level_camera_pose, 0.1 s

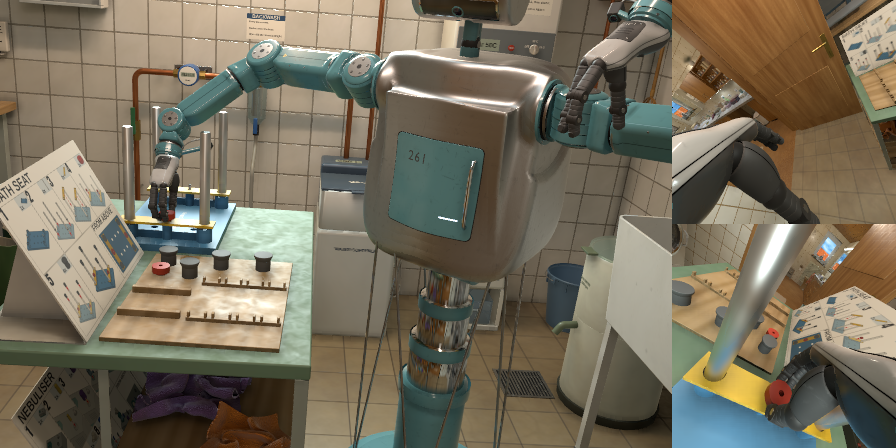R -368 527 1513, 8 100 -1, -21 0 -98, 30, tips 15 24 124, 21 70 125, 4 69 124. L 360 136 884, 0 100 0, 81 1 58, 96, tips 15 12 123, 21 -106 124, 4 -106 125. Base. Camera 610, 2 33 94, 100 -8 0
R408632628508600499479500402030t500500500i500500500m500500500 L590534471500600500581501558096t500500500i500500500m500500500 B500500500

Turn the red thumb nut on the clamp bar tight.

R408631628515599492451500413016t501515496i499489497m500496499
